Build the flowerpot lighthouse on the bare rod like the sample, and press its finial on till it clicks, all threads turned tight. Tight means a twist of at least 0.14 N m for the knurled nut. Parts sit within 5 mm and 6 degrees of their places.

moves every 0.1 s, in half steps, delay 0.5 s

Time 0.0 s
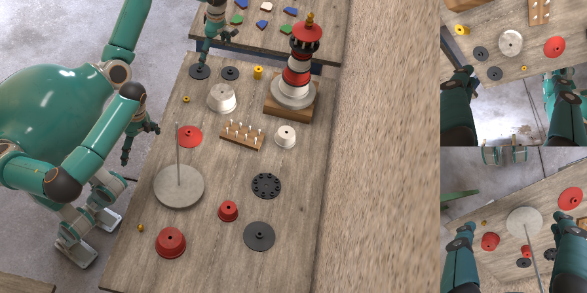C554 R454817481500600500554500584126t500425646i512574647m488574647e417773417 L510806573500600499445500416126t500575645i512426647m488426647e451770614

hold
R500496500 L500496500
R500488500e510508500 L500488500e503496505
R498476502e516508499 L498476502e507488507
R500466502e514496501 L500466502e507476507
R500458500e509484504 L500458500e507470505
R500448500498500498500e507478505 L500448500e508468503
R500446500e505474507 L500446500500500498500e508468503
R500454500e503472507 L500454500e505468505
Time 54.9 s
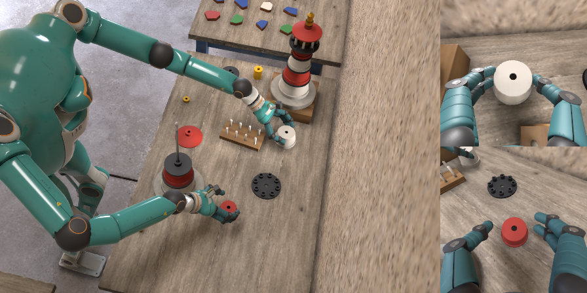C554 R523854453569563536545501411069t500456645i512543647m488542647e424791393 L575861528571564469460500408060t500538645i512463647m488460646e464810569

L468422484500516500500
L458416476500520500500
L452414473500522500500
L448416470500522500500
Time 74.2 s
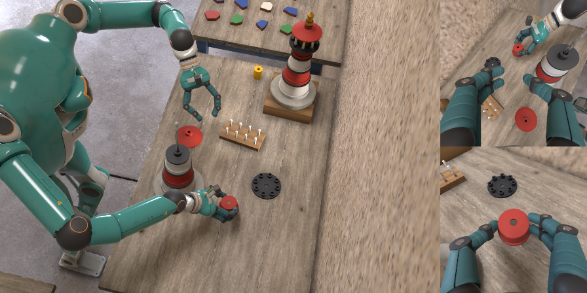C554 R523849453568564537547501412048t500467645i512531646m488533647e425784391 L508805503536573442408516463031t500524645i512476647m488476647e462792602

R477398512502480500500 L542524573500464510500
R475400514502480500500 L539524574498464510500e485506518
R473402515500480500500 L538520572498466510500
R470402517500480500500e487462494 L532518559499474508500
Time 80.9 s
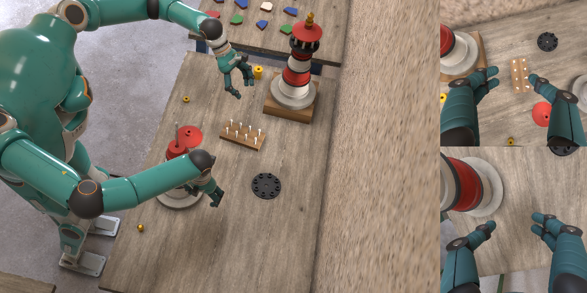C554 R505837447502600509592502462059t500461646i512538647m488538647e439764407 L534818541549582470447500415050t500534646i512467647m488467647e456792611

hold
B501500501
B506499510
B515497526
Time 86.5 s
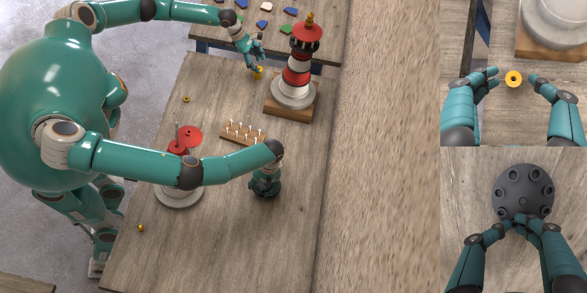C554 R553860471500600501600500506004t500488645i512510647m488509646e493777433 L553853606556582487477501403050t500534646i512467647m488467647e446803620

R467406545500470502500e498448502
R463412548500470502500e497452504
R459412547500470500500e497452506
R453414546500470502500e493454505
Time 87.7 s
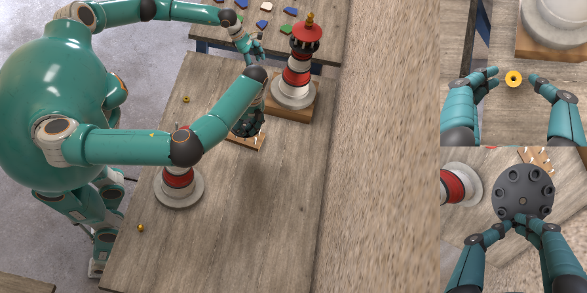C554 R530801494500600501578500562004t500488645i512510647m488509646e490745430 L553853606556582487477500403050t500534646i512467647m488467647e446803620

R426436458500470502500e469466448
R429442442500470502500
R435452431500470502500
R441468422500472502500
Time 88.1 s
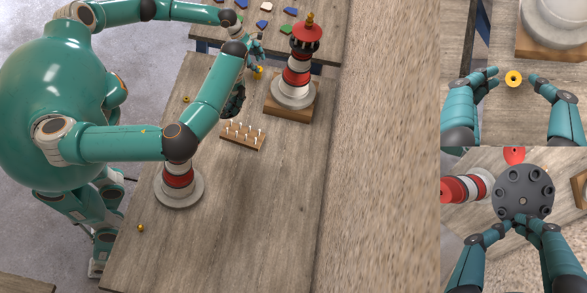C554 R516786495500600500565500576004t500488645i512510647m488509646e486736425 L553854606556582487477500403050t500534646i512467647m488467647e446803620

R449484422500474502500
R464504439500482502500
R479518460500490502500
R491516482
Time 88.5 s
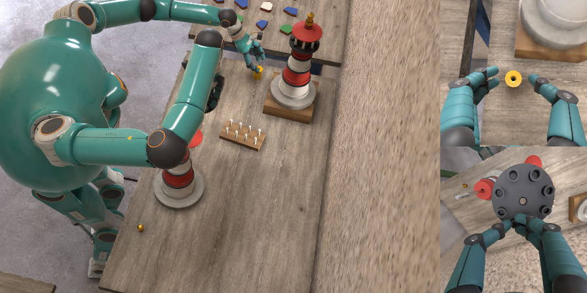C554 R500772484500600500546500589004t500488645i512510647m488509646e479730412 L553854606556582487477500403050t500534646i512467647m488467647e446803620

R499506496
hold
hold
R500508498504498503500
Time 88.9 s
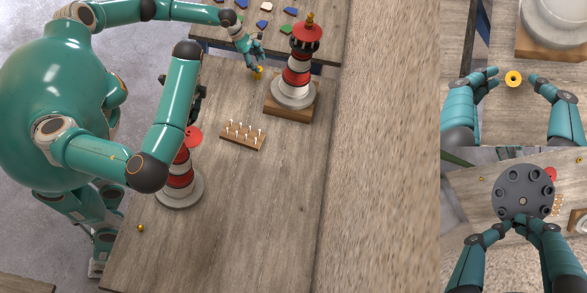C554 R491770470500600501531499595004t500488645i512510647m488509646e472732399 L553853606556582487477501403050t500534646i512467647m488467647e446803620

R500518498507496505500
R500528498
R500532500
R500536500e499508494
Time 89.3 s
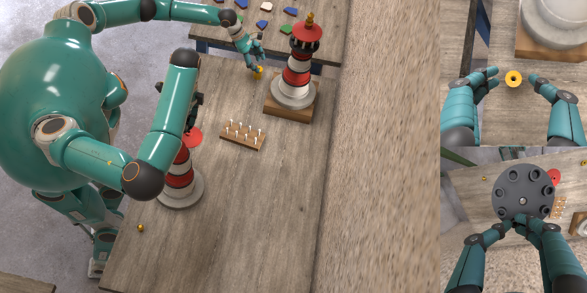C554 R490772468500600500530500596004t500488645i512510647m488509646e471732398 L553853606556582487477500403050t500534646i512467647m488467647e446803620

R500542500e497508491
R500556500
R500570500
R500578500
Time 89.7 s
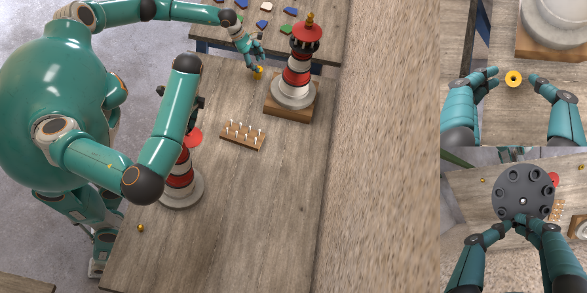C554 R490776468497600503528497596004t500488645i512510647m488509646e471735396 L553853606556582487477501403050t500534646i512467647m488467647e446803620

R500574500
R500556500
R500534500t500510496i500492496
R500516500502500500500
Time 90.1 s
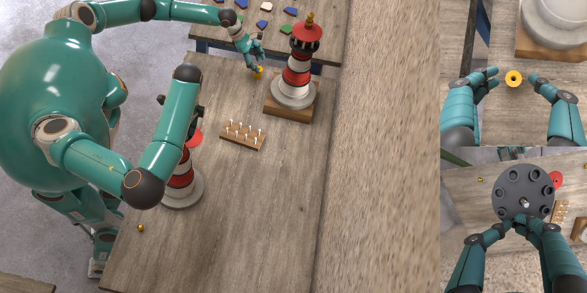C554 R490787468497600503528498596004t500488645i512510647m488509646e472739394 L553853606556582487477501403050t500534646i512467647m488467647e446803620

R500508500
hold
hold
hold
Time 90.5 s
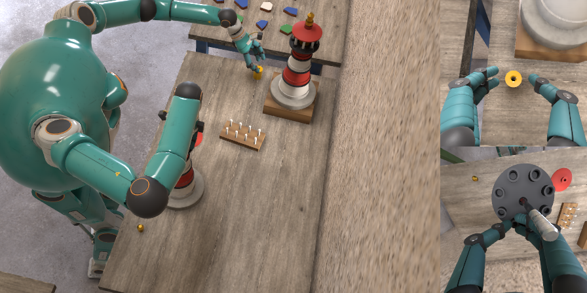C554 R490801468497600503528498596004t500488645i512510647m488509646e473745393 L553853606556582487477501403050t500534646i512467647m488467647e446803620

R500500500t500505498i500496498m500496498 L500522498t500491500i500509500m500509500
Rt500499500i500499500m500499500 L500542498t500488500i500512500m500512500
Rt500498500i500501500m500502500 L500544500t500487500i500512500m500513500
R500498500t500497500i500503500m500503500 L500530500t500494500i500505500m500505500
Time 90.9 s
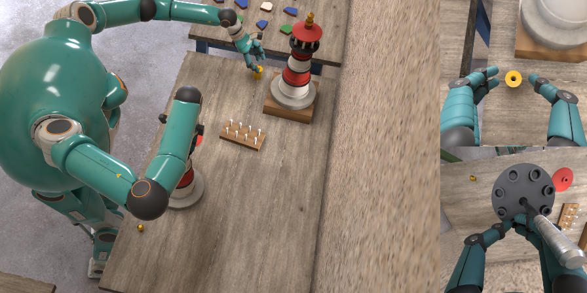C554 R490803468497600504528497596004t500488645i512509646m488509646e473745393 L553853606556582487477501403050t500534646i512467647m488467647e446803620

R500490500t500497500i500504500m500504500 L500518500t500495499i500504499m500504499
R500478500t500494500i500507500m500508500 L500510500t500493497i500505498m500505498
R500458500t500496500m500506500 Lt500490496i500507497m500507497
R506448501 L500504500t500490496i500508497
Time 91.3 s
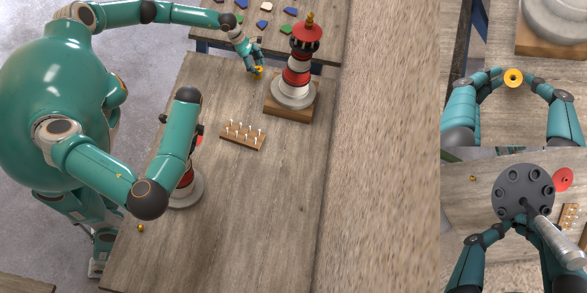C554 R490803468497600504528497596006t500486645i512510646m488510647e473745393 L553860605556582487477500403030t500524646i512477647m488477647e446805619

R527460507498500500500 Li500508498m500507498
R554482514e519492528
R574514509
R581542501 L500500500
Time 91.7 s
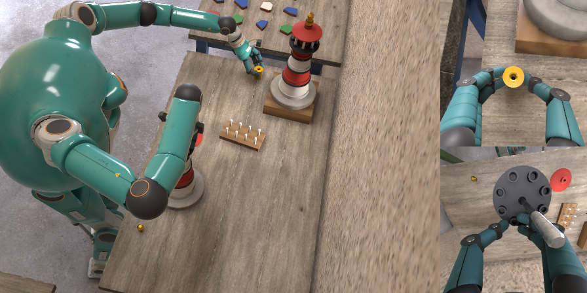C554 R490798468497600504528497596017t500482645i512516646m488517647e472743393 L553862605556582487477501403026t500522645i512478646m488479646e446806618

R580562486498500498500 L500492500
R576568475 L500480500e499500504
R565570465498500498500 L502460500498500500500
R557572457498500498500 L498446498
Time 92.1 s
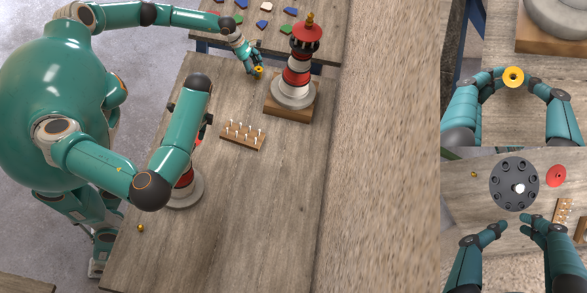C554 R500793470497600504528497596019t500481645i512518646m488518647e476742398 L553862605556582487477501403025t500522645i512479646m488479646e446806618

R552570448e496528487 L493434482500504500500
R547570443498500498500e495526485 L482436464500508500500
R540570438e493528482 L473434448500512500500
R536570435498500498500 L463434434500516500500
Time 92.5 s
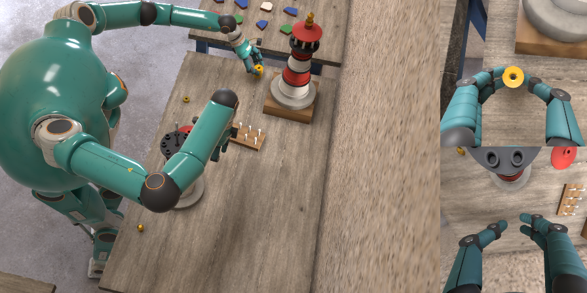C554 R517808465497600503528498596019t500481645i512518646m488518647e479751400 L553859605556582487477500403026t500521645i512478646m488479646e446806619

R534560435 L462432428500520500500
R531558439 L459438425500520502500
R529548452498500500500 L459438423498520502500
R524534468 L459438423498520500500
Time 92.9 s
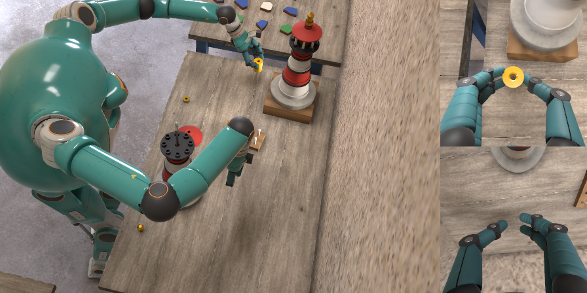C554 R528825452498600502528499596019t500481645i512518646m488518647e479757397 L549842597555582483470500405025t500521645i512478646m488479646e444801623

R513516484498500498500 L459442423500520500500
L459442423500520500500
R500500500 L459442423500518500500
L459444421500518502500
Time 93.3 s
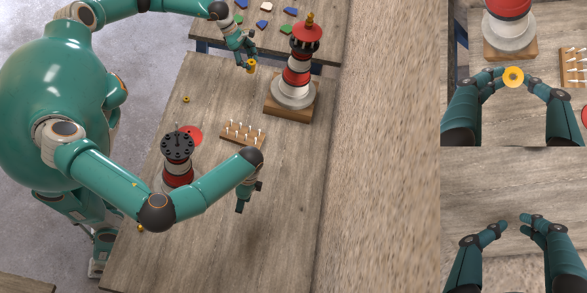C554 R535836441499600501528499596019t500481645i512518646m488518647e478763394 L541830582552582476458500409025t500521645i512478646m488479646e443796626

L458444419498520502500
L457446421498520500500e530488479
L457446421500520500500e535488474
L458444419500520502500
